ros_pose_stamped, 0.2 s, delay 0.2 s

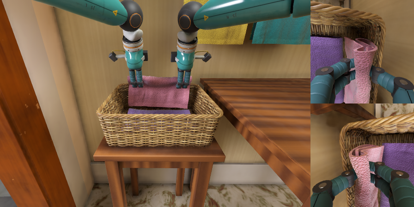R 737 -98 800, 47 -2 -88, -88 -1 -47, 3, tips 0 -10 143, 12 10 145, -12 10 146. L 736 66 804, 47 -1 -88, 88 -1 47, 5, tips 0 13 143, 12 -9 144, -12 -9 144. Base. Head 0 24. Camera 190 0 955, 91 0 -41, 0 -100 0
right_pose: {position: {x: 0.7372, y: -0.0983, z: 0.8004}, orientation: {x: -0.687, y: 0.685, z: -0.176, w: 0.164}}
right_gripper: {position: 0.0035}
right_thumb: {thumb_x: 0.0000, thumb_y: -0.0103, thumb_z: 0.1431}
right_index: {index_x: 0.0115, index_y: 0.0101, index_z: 0.1452}
right_middle: {middle_x: -0.0115, middle_y: 0.0104, middle_z: 0.1456}
left_pose: {position: {x: 0.7359, y: 0.0657, z: 0.8036}, orientation: {x: 0.692, y: 0.681, z: 0.166, w: 0.173}}
left_gripper: {position: 0.0046}
left_thumb: {thumb_x: 0.0000, thumb_y: 0.0127, thumb_z: 0.1432}
left_index: {index_x: 0.0115, index_y: -0.0090, index_z: 0.1443}
left_middle: {middle_x: -0.0115, middle_y: -0.0089, middle_z: 0.1443}
base: {forward: 0.0000, left: 0.0000, turn_left: 0.000}
head: {pan: 0.002, tilt: 0.419}

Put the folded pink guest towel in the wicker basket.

right_pose: {position: {x: 0.7240, y: -0.0987, z: 0.7832}, orientation: {x: -0.689, y: 0.687, z: -0.168, w: 0.156}}
right_gripper: {position: 0.0000}
right_thumb: {thumb_x: 0.0000, thumb_y: 0.0087, thumb_z: 0.1330}
right_index: {index_x: 0.0115, index_y: -0.0060, index_z: 0.1374}
right_middle: {middle_x: -0.0115, middle_y: -0.0067, middle_z: 0.1378}
left_pose: {position: {x: 0.7225, y: 0.0652, z: 0.7853}, orientation: {x: 0.693, y: 0.682, z: 0.160, w: 0.167}}
left_gripper: {position: 0.0000}
left_thumb: {thumb_x: 0.0000, thumb_y: -0.0063, thumb_z: 0.1333}
left_index: {index_x: 0.0115, index_y: 0.0054, index_z: 0.1377}
left_middle: {middle_x: -0.0115, middle_y: 0.0050, middle_z: 0.1380}
